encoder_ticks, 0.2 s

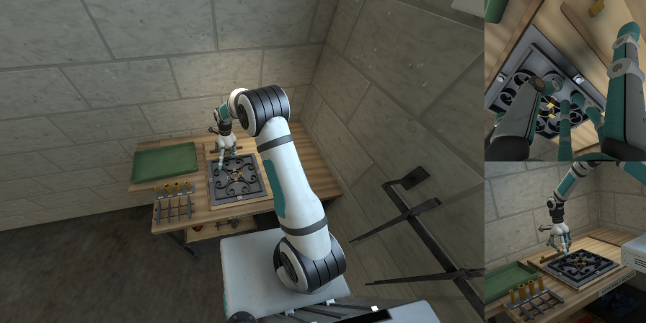R joints -13 47 86 1 49 110, 645 140 97, -4 0 -100, -14 -99 0, 25, tips 0 -21 147, 107 -35 135, 12 17 146, -12 16 146, -111 -36 131. Torso joints 777. Base. Camera 16 174 854, 59 -11 -80, -18 -98 0
1900,2585,3021,2060,2611,3302,25,0,-21,147,107,-35,135,12,17,146,-12,16,146,-111,-36,131,777,0,0,2048

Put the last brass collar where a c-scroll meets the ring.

1891,2674,2850,2065,2696,3241,25,0,-21,147,110,-36,131,13,17,146,-12,16,146,-112,-37,129,777,0,0,2048
